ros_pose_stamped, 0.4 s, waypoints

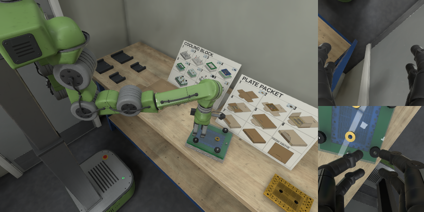R 416 -517 133, 0 1 -100, -85 -53 0, 24, tips 19 -20 147, 18 20 147, -18 20 147, -18 -20 147. L 134 488 -9, 0 0 -100, -70 71 0, 126, tips 18 74 147, 18 -74 147, -18 -74 147, -18 74 147. Base. Camera -91 -759 832, 50 50 -71, 71 -70 0
right_pose: {position: {x: 0.4156, y: -0.5169, z: 0.1331}, orientation: {x: -0.876, y: 0.483, z: 0.002, w: 0.003}}
right_gripper: {position: 0.0243}
right_thumb: {thumb_x: 0.0186, thumb_y: -0.0200, thumb_z: 0.1465}
right_index: {index_x: 0.0184, index_y: 0.0202, index_z: 0.1468}
right_middle: {middle_x: -0.0184, middle_y: 0.0204, middle_z: 0.1468}
right_ring: {ring_x: -0.0184, ring_y: -0.0198, ring_z: 0.1466}
left_pose: {position: {x: 0.1335, y: 0.4884, z: -0.0089}, orientation: {x: 0.381, y: -0.925, z: 0.001, w: 0.002}}
left_gripper: {position: 0.1261}
left_thumb: {thumb_x: 0.0184, thumb_y: 0.0740, thumb_z: 0.1466}
left_index: {index_x: 0.0184, index_y: -0.0741, index_z: 0.1465}
left_middle: {middle_x: -0.0184, middle_y: -0.0741, middle_z: 0.1465}
left_ring: {ring_x: -0.0184, ring_y: 0.0741, ring_z: 0.1465}
base: {forward: 0.0000, left: 0.0000, turn_left: 0.000}

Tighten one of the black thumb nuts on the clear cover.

right_pose: {position: {x: 0.4058, y: -0.5190, z: 0.1241}, orientation: {x: -0.940, y: 0.340, z: 0.003, w: 0.003}}
right_gripper: {position: 0.0246}
right_thumb: {thumb_x: 0.0189, thumb_y: -0.0207, thumb_z: 0.1461}
right_index: {index_x: 0.0184, index_y: 0.0209, index_z: 0.1467}
right_middle: {middle_x: -0.0184, middle_y: 0.0208, middle_z: 0.1469}
right_ring: {ring_x: -0.0184, ring_y: -0.0204, ring_z: 0.1473}
left_pose: {position: {x: 0.1336, y: 0.4889, z: -0.0090}, orientation: {x: 0.383, y: -0.924, z: 0.001, w: 0.003}}
base: {forward: -0.0001, left: 0.0000, turn_left: -0.001}
